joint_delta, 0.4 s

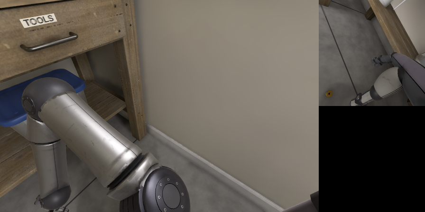R joints 123 30 9 122 19 40 -38, 451 -201 302, 0 0 -100, 98 -17 0, 81, tips 12 -11 103, 20 89 104, 5 89 105, -9 33 55. Torso joints 266. Base. Head -86 43. Camera 57 -85 944, 5 -73 -68, -100 -7 0

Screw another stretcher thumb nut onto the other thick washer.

R500499500500501500500500t501500500i500500500m500500500r500500500 B503492483
